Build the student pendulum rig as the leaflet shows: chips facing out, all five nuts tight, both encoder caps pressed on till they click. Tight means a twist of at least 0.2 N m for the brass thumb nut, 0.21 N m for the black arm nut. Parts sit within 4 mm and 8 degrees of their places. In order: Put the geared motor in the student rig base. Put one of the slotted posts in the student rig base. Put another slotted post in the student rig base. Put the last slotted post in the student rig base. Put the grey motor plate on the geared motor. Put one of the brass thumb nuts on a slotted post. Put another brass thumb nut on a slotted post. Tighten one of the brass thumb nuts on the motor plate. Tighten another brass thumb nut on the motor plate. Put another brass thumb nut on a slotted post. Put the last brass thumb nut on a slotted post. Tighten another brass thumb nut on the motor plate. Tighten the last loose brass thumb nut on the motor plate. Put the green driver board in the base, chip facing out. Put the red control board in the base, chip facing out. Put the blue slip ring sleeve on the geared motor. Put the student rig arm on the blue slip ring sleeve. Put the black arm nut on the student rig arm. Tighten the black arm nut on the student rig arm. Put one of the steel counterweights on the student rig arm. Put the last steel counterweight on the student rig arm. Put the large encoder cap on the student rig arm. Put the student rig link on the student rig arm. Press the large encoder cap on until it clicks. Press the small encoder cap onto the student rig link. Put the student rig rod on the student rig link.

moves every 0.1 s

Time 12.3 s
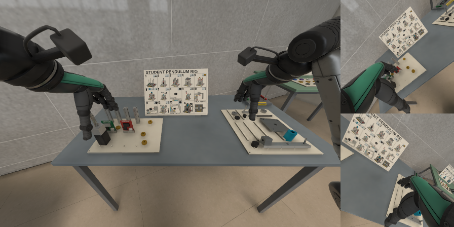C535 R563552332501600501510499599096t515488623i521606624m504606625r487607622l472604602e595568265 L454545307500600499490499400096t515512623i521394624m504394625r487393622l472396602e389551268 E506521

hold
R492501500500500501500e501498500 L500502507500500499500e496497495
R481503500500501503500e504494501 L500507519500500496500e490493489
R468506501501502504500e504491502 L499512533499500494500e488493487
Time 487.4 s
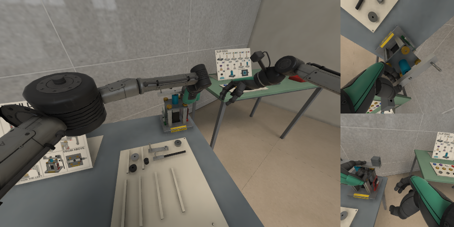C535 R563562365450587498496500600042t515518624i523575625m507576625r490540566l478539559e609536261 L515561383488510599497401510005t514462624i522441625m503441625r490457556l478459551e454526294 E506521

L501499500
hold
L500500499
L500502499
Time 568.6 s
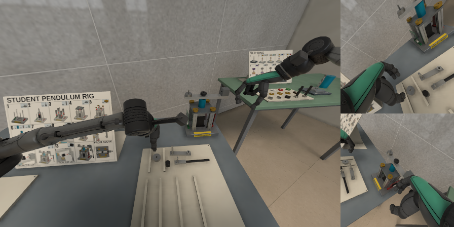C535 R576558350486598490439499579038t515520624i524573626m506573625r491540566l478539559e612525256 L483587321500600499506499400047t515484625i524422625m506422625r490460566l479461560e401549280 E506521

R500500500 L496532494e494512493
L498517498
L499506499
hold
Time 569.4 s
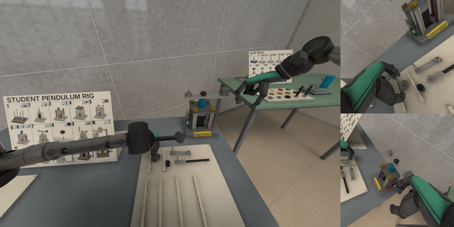C535 R576558350486598490439499579038t515520624i524573626m506573625r491540566l478539559e612525256 L482600320500600499507499400047t515484625i524422625m506422625r490460566l479461560e399553278 E506521

L501521501
L501518500
L501515500
L500508500
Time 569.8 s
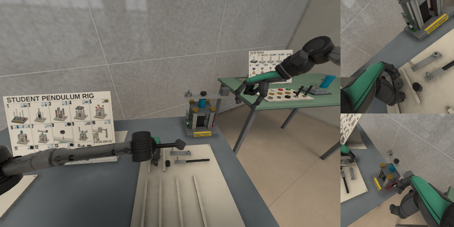C535 R576558350486598490439499579038t515520624i524573626m506573625r491540566l478539559e612525256 L483607321500600499507499400047t515484625i524422625m506422625r490460566l479461560e400556277 E506521

hold
L500502499500499500500t500497500i500503500m500502500
Lt500495500i500505500m500505500
L500502499500500500500
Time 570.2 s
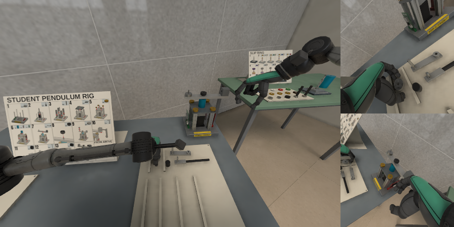C535 R576558350486598490439499579038t515520624i524573626m506573625r491540566l478539559e612525256 L483607320500600499507499400043t514483625i524426625m506425625r490460566l479461560e400557278 E506521

Lt501495500i500504500m500505500
L499502500t501495500i500504500m500505500
Lt501495500i500504500
Lt501494499i500504500m500504500
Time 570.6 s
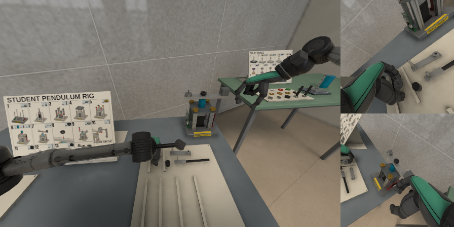C535 R576558350486598490439499579038t515520624i524573626m506573625r491540566l478539559e612525256 L483607320500600499507499400036t514482625i524430625m506430625r490460566l479461560e400557278 E506521

Lt501493499i500504500m500505500
Li500504500
Lt500496500i500504500m500505500
Lt500501500i499504500m500499500
L500501499i499502500m500499500
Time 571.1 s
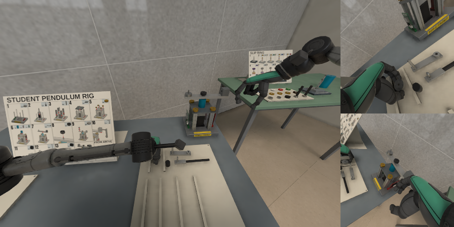C535 R576558350486598490439499579038t515520624i524573626m506573625r491540566l478539559e612525256 L483607321500600499507499400028t515478624i524434625m506434625r490460566l479461560e400557277 E506521

L500497499t500493499i499503499m500503499l500500499
L499492499t501484497i499506498m500508498r500500497l500500497
L499484500t501482496i499508498m500509497l501500497
L500479500t501487497i499506498m500507497r500500497e499489503
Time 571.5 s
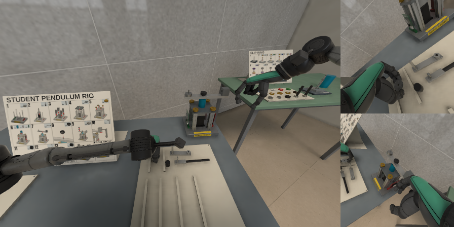C535 R576558350486598490439499579038t515520624i524573626m506573625r491540566l478539559e612525256 L482604320500600499507499400025t515475624i524436625m506434625r490460563l479461557e400556277 E506521

L501477500i499507498m499508497r500500497l501499498
L500478499t501485497m499509497l500500498
L500486499t501483496i499508498m500510497r500500497l500500498
Lt501481495i499509498r500500497l500500498
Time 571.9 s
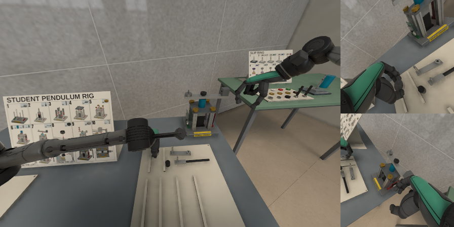C535 R576558350486598490439499579038t515520624i524573626m506573625r491540566l478539559e612525256 L482596320500600499507499400024t515475624i524436625m506435625r491460560l479460555e400552279 E506521

Lm500510496l500499498
Lr499499498l500499498
L500497500l500499498
L503488504
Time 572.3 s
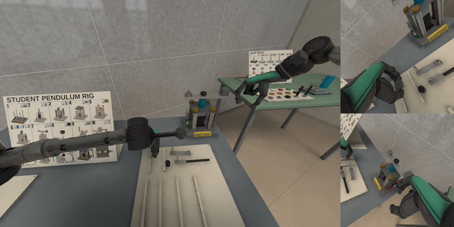C535 R576558350486598490439499579038t515520624i524573626m506573625r491540566l478539559e612525256 L482596320500600499507499400024t515475624i524437625m506435625r490459558l479459552e400552279 E506521

L506476508500501500500r500499499l500499499
L508463511500502500500
L510455514500502500500e512481512
L512451516500503500500t502481495r500499499e515478514
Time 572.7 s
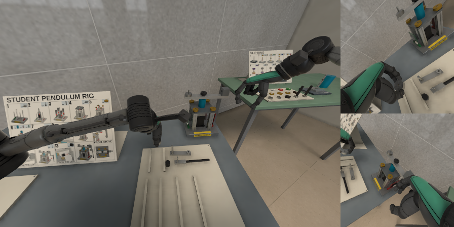C535 R576558350486598490439499579038t515520624i524573626m506573625r491540566l478539559e612525256 L486582325500600499505499400024t515475624i524437625m506435625r490459557l478458551e404547283 E506521

L514451519500503500500e518479514
L517454523500503500500
L521458528501504500500
L524465532501505500500
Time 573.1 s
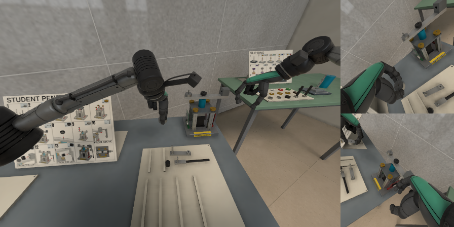C535 R576558350486598490439499579038t515520624i524573626m506573625r491540566l478539559e612525256 L493563335499600499500499400024t515475624i524437625m506435625r490458556l478458551e414539289 E506521

L527470537501505499500
L529476540501506499500
L530481541501506500500e538484509
L531483542501506500500
